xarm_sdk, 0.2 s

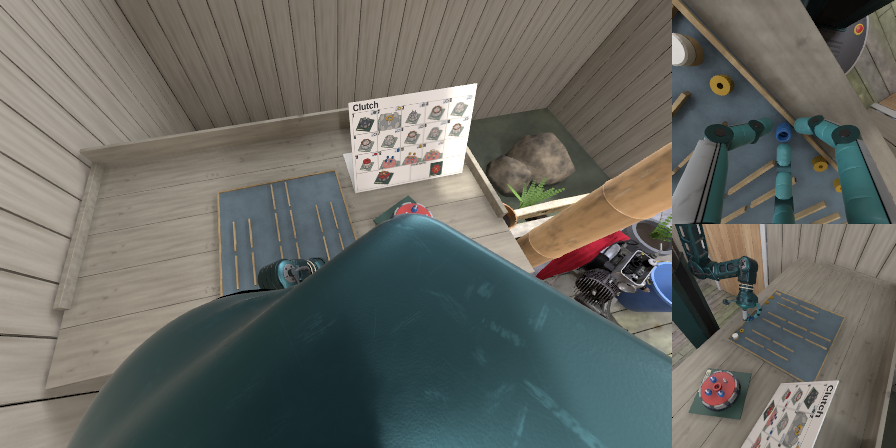R 222 -156 30, 0 0 -100, 35 94 0, 30, tips 0 -24 152, 20 12 152, -20 12 152. Base. Head -53 63. Camera 68 -50 776, 28 -36 -89, -79 -61 0
arm.set_servo_cartesian([221.9, -155.6, 30.4, 179.8, -0.2, 159.6])
arm.set_gripper_position(174)
arm.move_thumb(0.0, -23.5, 152.1)
arm.move_index(20.2, 11.6, 152.0)
arm.move_middle(-20.4, 11.8, 152.0)
base.move(0.0, 0.0, 0.0)
head.move(-52.6, 62.8)

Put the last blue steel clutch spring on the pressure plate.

arm.set_servo_cartesian([222.4, -156.2, 30.6, 179.9, -0.1, 159.7])
arm.set_gripper_position(158)
arm.move_thumb(0.0, -21.5, 152.1)
arm.move_index(18.2, 10.6, 152.0)
arm.move_middle(-18.4, 10.8, 152.0)
base.move(0.2, 0.0, 0.0)
head.move(-52.5, 62.8)
